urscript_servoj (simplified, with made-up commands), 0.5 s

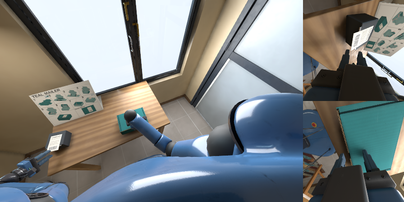R joints -36 7 99 -4 -100 -59, 431 17 87, 13 0 -99, 99 6 13, 56. L joints 71 24 65 51 -97 8, 395 601 111, 68 -38 -63, 66 -7 75, 26. Torso joints 687. Base. Camera 99 -21 862, 54 -18 -82, -30 -95 0
right: servoj([-0.6219, 0.1243, 1.7317, -0.0711, -1.7499, -1.0257])
right: rq_move(103)
left: servoj([1.2356, 0.4144, 1.1408, 0.8826, -1.6929, 0.1412])
left: rq_move(184)
set_torso([0.687])
set_base([0.000, 0.000, 0.0000])

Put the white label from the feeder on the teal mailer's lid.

right: servoj([-0.6090, 0.1706, 1.7995, -0.0717, -1.8627, -1.0466])
left: servoj([1.2930, 0.5073, 0.9049, 0.9933, -1.6457, -0.0089])
set_base([0.000, 0.000, -0.0001])
